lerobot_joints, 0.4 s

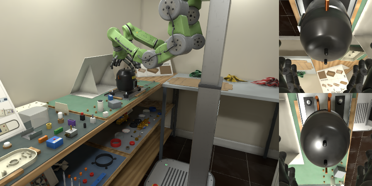R joints -20 -21 88 48 116 154 -44, 458 -58 1024, 0 2 -100, -100 2 0, 126, tips 18 -86 140, 18 86 139, -18 86 139, -18 -86 139. L joints -11 -16 65 72 154 144 -33, 459 0 1023, 0 -48 -87, 100 -2 1, 126, tips 18 86 139, 18 -85 140, -18 -86 139, -18 87 139. Torso joints 781. Base. Camera -177 1156 1248, 39 -87 -29, -91 -41 2
{"right_j1.pos": -19.8, "right_j2.pos": -21.0, "right_j3.pos": 88.0, "right_j4.pos": 48.4, "right_j5.pos": 115.9, "right_j6.pos": 153.8, "right_j7.pos": -44.0, "right_grip.pos": 100, "right_thumb_x.pos": 18.1, "right_thumb_y.pos": -86.3, "right_thumb_z.pos": 139.6, "right_index_x.pos": 18.4, "right_index_y.pos": 86.1, "right_index_z.pos": 139.0, "right_middle_x.pos": -18.4, "right_middle_y.pos": 86.4, "right_middle_z.pos": 139.2, "right_ring_x.pos": -18.4, "right_ring_y.pos": -86.2, "right_ring_z.pos": 139.5, "left_j1.pos": -11.4, "left_j2.pos": -16.3, "left_j3.pos": 64.8, "left_j4.pos": 71.6, "left_j5.pos": 153.6, "left_j6.pos": 144.0, "left_j7.pos": -33.2, "left_grip.pos": 100, "left_thumb_x.pos": 18.4, "left_thumb_y.pos": 86.2, "left_thumb_z.pos": 139.2, "left_index_x.pos": 18.4, "left_index_y.pos": -85.4, "left_index_z.pos": 139.7, "left_middle_x.pos": -18.4, "left_middle_y.pos": -86.1, "left_middle_z.pos": 138.9, "left_ring_x.pos": -18.4, "left_ring_y.pos": 86.5, "left_ring_z.pos": 138.8, "t1.pos": 781.1, "forward.pos": 0.0, "left.pos": 0.0, "turn_left.pos": 0.0}

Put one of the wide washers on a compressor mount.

{"right_j1.pos": -19.5, "right_j2.pos": -20.9, "right_j3.pos": 87.8, "right_j4.pos": 48.4, "right_j5.pos": 116.0, "right_j6.pos": 153.7, "right_j7.pos": -44.2, "right_grip.pos": 100, "right_thumb_x.pos": 18.1, "right_thumb_y.pos": -86.3, "right_thumb_z.pos": 139.6, "right_index_x.pos": 18.4, "right_index_y.pos": 86.2, "right_index_z.pos": 139.0, "right_middle_x.pos": -18.4, "right_middle_y.pos": 86.1, "right_middle_z.pos": 139.4, "right_ring_x.pos": -18.4, "right_ring_y.pos": -86.1, "right_ring_z.pos": 139.6, "left_j1.pos": -11.6, "left_j2.pos": -16.1, "left_j3.pos": 64.5, "left_j4.pos": 71.7, "left_j5.pos": 153.8, "left_j6.pos": 143.7, "left_j7.pos": -32.7, "left_grip.pos": 100, "left_thumb_x.pos": 18.3, "left_thumb_y.pos": 86.1, "left_thumb_z.pos": 139.2, "left_index_x.pos": 18.4, "left_index_y.pos": -85.2, "left_index_z.pos": 139.6, "left_middle_x.pos": -18.4, "left_middle_y.pos": -86.2, "left_middle_z.pos": 138.8, "left_ring_x.pos": -18.4, "left_ring_y.pos": 87.0, "left_ring_z.pos": 138.7, "t1.pos": 781.1, "forward.pos": 0.0, "left.pos": 0.0, "turn_left.pos": 0.0}
